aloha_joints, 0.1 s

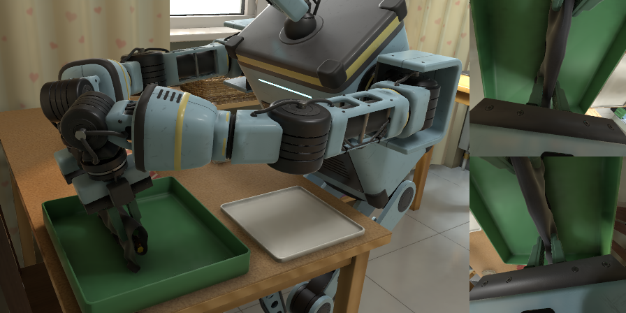R joints 123 -1 -80 44 93 -103 -37, 608 -20 66, -25 4 -97, 96 -12 -25, 14. L joints 125 8 -85 49 95 -105 -55, 621 99 68, -25 3 -97, -96 12 25, 18. Torso joints 278. Base. Camera 919 730 506, -58 -71 -40, -78 62 5
[2.175, 0.138, -1.489, 0.847, 1.652, -1.835, -0.963, 0.16, 2.141, -0.010, -1.403, 0.764, 1.629, -1.803, -0.647, 0.13, 0.278, 0.000, 0.000, 0.000]

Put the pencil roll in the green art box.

[2.169, 0.108, -1.494, 0.779, 1.638, -1.828, -1.003, 0.15, 2.136, -0.030, -1.410, 0.712, 1.614, -1.789, -0.683, 0.13, 0.278, 0.000, 0.000, 0.000]
